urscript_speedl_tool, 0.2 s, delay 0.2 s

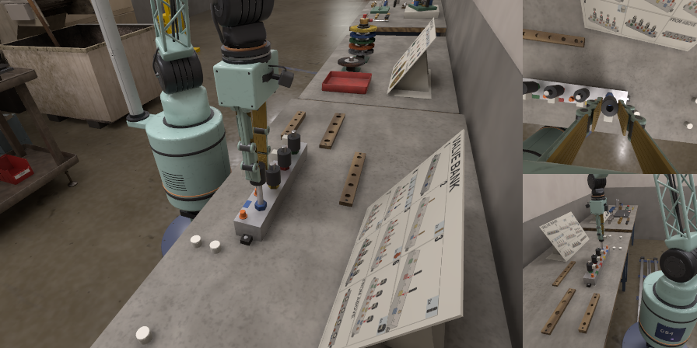R -39 403 590, 0 100 0, -39 0 -92, 38. Base. Camera 582, -4 59 81, 100 7 0

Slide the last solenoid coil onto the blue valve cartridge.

speedl(in_tool([0.008, 0.000, 0.022, 0.01, 0.00, 0.04]), a=5)
rq_move(214)
set_base([0.000, 0.000, 0.00])
